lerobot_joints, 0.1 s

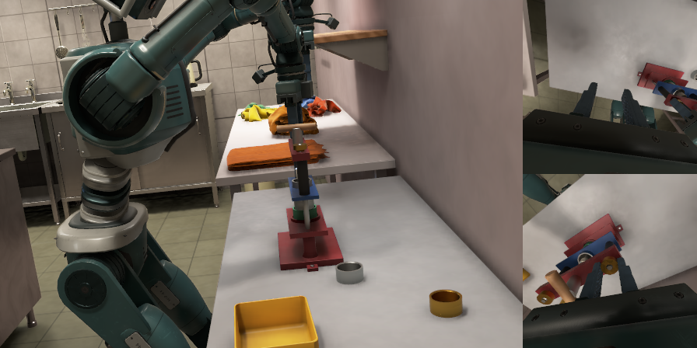R joints 128 -3 -119 92 -49 64 93, 386 68 265, 0 0 -100, 31 95 0, 26. L joints 133 55 -116 100 -65 96 -139, 436 292 366, 0 0 -100, 0 -100 0, 42. Torso joints 394. Base. Camera 320 -1335 496, -2 97 -22, 99 -1 -11
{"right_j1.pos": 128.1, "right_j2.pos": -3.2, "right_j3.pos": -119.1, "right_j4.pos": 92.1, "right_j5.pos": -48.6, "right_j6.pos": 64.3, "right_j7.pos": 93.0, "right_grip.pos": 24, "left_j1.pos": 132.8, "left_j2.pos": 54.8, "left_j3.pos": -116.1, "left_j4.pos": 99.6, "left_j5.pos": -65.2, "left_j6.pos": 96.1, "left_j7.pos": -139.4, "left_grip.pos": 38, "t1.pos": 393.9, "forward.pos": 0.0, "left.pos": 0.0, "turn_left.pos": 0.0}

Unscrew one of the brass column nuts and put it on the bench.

{"right_j1.pos": 124.2, "right_j2.pos": -1.2, "right_j3.pos": -114.9, "right_j4.pos": 92.1, "right_j5.pos": -53.9, "right_j6.pos": 68.1, "right_j7.pos": 68.5, "right_grip.pos": 0, "left_j1.pos": 132.8, "left_j2.pos": 54.8, "left_j3.pos": -116.1, "left_j4.pos": 99.8, "left_j5.pos": -65.3, "left_j6.pos": 96.1, "left_j7.pos": -139.3, "left_grip.pos": 38, "t1.pos": 394.6, "forward.pos": -0.1, "left.pos": -0.2, "turn_left.pos": 0.0}
